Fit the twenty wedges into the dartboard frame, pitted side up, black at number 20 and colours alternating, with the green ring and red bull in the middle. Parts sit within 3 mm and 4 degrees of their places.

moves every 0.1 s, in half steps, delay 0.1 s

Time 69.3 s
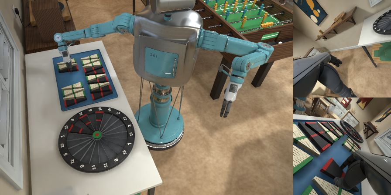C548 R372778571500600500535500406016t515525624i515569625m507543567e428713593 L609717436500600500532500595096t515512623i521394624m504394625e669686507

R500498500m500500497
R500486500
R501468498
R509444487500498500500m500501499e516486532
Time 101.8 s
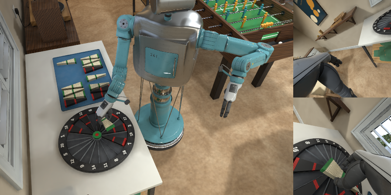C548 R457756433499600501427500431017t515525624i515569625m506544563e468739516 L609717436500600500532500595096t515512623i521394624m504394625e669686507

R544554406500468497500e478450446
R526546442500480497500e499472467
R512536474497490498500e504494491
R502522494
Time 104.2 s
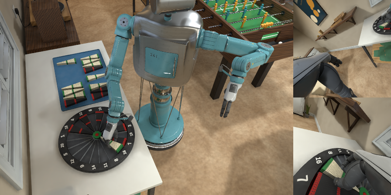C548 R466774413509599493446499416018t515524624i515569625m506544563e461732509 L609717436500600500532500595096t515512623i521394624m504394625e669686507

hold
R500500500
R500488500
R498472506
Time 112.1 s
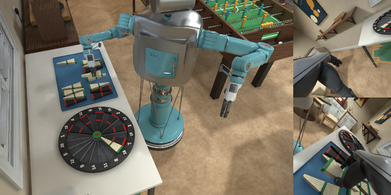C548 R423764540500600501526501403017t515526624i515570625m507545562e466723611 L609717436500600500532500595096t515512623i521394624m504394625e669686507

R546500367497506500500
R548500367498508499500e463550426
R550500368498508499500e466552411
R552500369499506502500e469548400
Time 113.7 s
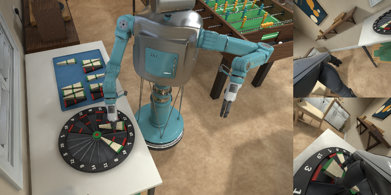C548 R469765435500600501507501400017t515526624i515570625m507545562e457742527 L609717435500600500532500595096t515512623i521394624m504394625e669686507

R509530477e487490491
R498524496
hold
hold
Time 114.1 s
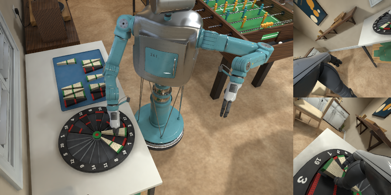C548 R471769430500600500506500400017t515526624i515570625m507545562e455739522 L609717436500600500532500595096t515512623i521394624m504394625e669686507

R500500500
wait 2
R500504500500500493500
R500506500501500486500
R497512500502500484500
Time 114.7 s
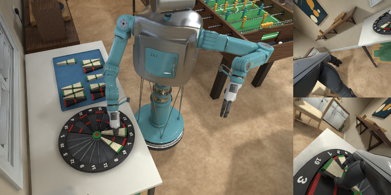C548 R471770430502600500506500400017t515526624i515570625m507545562e455739523 L609717436500600500532500595096t515512623i521394624m504394625e669686507

R496518499501500486500
R496518499
R496514499
R497508500
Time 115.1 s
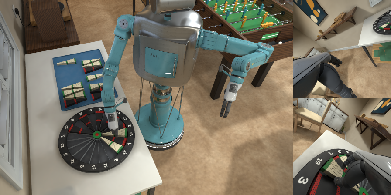C548 R471773430512599500506500400017t515526624i515570625m507545562e454739524 L609717436500600500532500595096t515512623i521394624m504394625e669686507

hold
hold
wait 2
Rt500504499i501495499
R500502500t500499500i500499500
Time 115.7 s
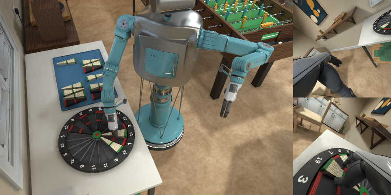C548 R471774430512599500506500400017t515526624i515570625m507545562e454739524 L609717436500600500532500595096t515512623i521394624m504394625e669686507

Ri500501500
Rt500499500i500502500
Rt500499500
R500500500
R500488500t500498500
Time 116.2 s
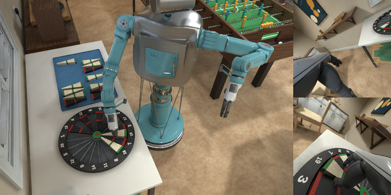C548 R471774430512599500506500400019t515525624i515572625m507545562e454739524 L609717436500600500532500595096t515512623i521394624m504394625e669686507

R496472505
R481460533500498500500t500498500m500499504
R463460567500496500500m500499506
R446474600500494503500m500500506
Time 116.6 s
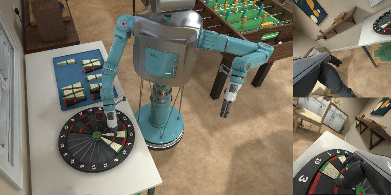C548 R469769432511599500506500400021t515523624i515572625m507545563e452739526 L609717435500600500532500595096t515512623i521394624m504394625e669686507

R436490617500492503500t500499500m500500506
R435500626500492503500m500500505
R435500629502492501500m500499504
R437500630502492501500e456468634
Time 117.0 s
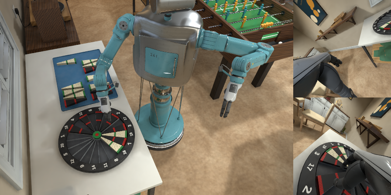C548 R457766455509600500511499401021t515522624i515572625m507544571e441739547 L609717436500600500532500595096t515512623i521394624m504394625e669686507

R440500629500492503500e466456637
R441500631500492503500m500500501e475444638
R443500632500492503500e489434636
R446500631500492503500e510432632
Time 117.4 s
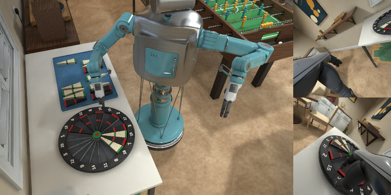C548 R444765483507600500516499401021t515522624i515572625m507543574e434730577 L609717436500600500532500595096t515512623i521394624m504394625e669686507

R447500632500492503500e530434621
R450502635500492503500e548440610
R450502635500492503500e562446598
R452500636502492504500e571454582
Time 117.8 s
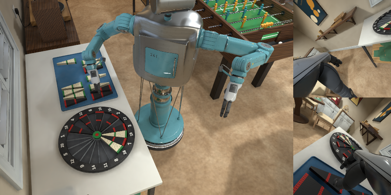C548 R434765511506600500522499402021t515522624i515572625m507543574e440717603 L609717436500600500532500595096t515512623i521394624m504394625e669686507

R452500639502492504500e584478562
R455502638500492503500e592504540
R458502641500494503500e588518522
R463502642500494503500e568510515
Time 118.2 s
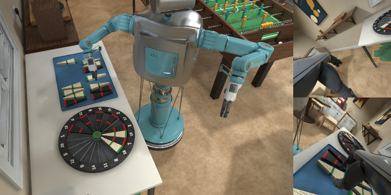C548 R424765539503600500528499404021t515522624i515572625m507543574e457712616 L609717436500600500532500595096t515512623i521394624m504394625e669686507

R464502640500492503500e551508508
R467502639500492503500e530498507
R472506633502492501500
R477520612503494502500
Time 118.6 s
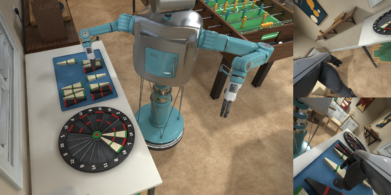C548 R417765568501600499533499406021t515522624i515572625m507543574e469714618 L609717436500600500532500595096t515512623i521394624m504394625e669686507

R481532583
R490538547502498501500
R497536518
R500522503
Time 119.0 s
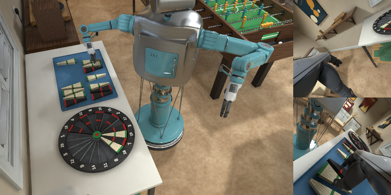C548 R413771586500600500536499407021t515522624i515572625m507543574e469712619 L609717436500600500532500595096t515512623i521394624m504394625e669686507

R500508500
hold
hold
hold
R500518497
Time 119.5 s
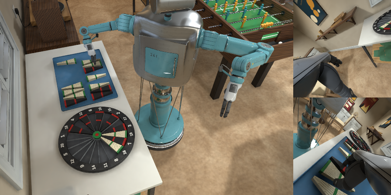C548 R413774586500600500536500407021t515522624i515572625m507543574e469713619 L609717436500600500532500595096t515512623i521394624m504394625e669686507

R500532497
R500526497
R500510500
hold
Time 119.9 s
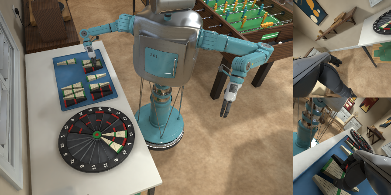C548 R413778586500600500536500407021t515522624i515572625m507543574e468715617 L609717436500600500532500595096t515512623i521394624m504394625e669686507

hold
Rt500504500i500495500
R500502500
Ri500495500
Rt500501500i500498499
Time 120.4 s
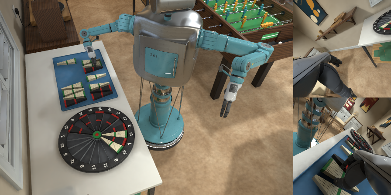C548 R413778586500600500536500407017t515524624i515569625m507543574e468715617 L609717436500600500532500595096t515512623i521394624m504394625e669686507

Rt501505499i501494498m500500498
Rt501508498i501491498m500500497
Ri501492499m500500497
Rt501508499m500500497
Rm500500497
R500498500m500500497
R500486500m500500497
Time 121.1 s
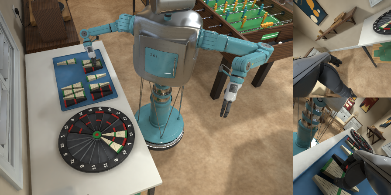C548 R413778586500600500536500407017t515524624i516568625m507543570e468715617 L609717436500600500532500595096t515512623i521394624m504394625e669686507

R501468498
R506442485500498500500i501492498m500500497
R514426463
R529444424500494500500t500508498m500500497
